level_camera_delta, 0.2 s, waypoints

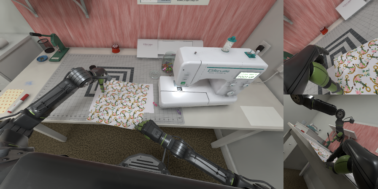R -24 577 207, -65 61 44, -51 -79 34, 0, tips 15 41 125, 17 52 126, 7 45 63, -10 43 56, -22 42 51. L -222 480 453, 1 98 19, -3 19 -98, 72, tips 15 12 123, 15 -106 123, 6 -43 75, -10 -40 66, -21 -40 60. Base. Head 8 53. Camera 581, 0 80 60, 100 0 0

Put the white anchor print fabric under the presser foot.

R510496500500496500500t503528487i504473486m500500500r500500500l500500500 L500500500500500500501t500500500i500500500m500500500r500500500l500500499 B500500500 E499500
